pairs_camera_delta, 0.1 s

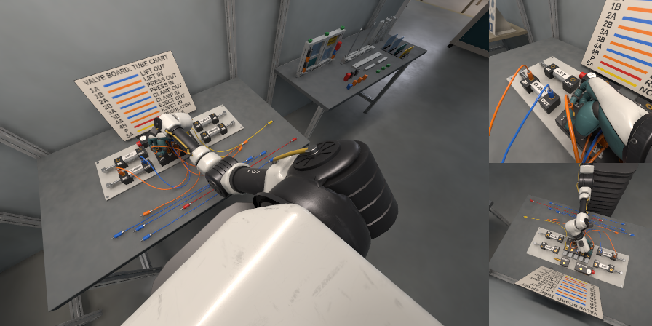R -401 -40 748, -29 82 49, -86 -45 26, 3, tips 19 33 106, 18 58 108, 7 45 62, -10 43 56, -22 42 51. Base. Head -45 60. Camera 695, 0 -50 -87

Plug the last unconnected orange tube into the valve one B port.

position x=+3 y=+1 z=+7 rotation rx=+0.0 ry=+0.1 rz=-0.1 grip=-3 thumb thumb_x=-1 thumb_y=+11 thumb_z=-6 index index_x=+2 index_y=-11 index_z=-6 middle middle_x=+0 middle_y=+0 middle_z=+0 ring ring_x=+0 ring_y=+0 ring_z=+0 little little_x=+0 little_y=+0 little_z=+0 | base forward=+0 left=+0 turn_left=+0.0
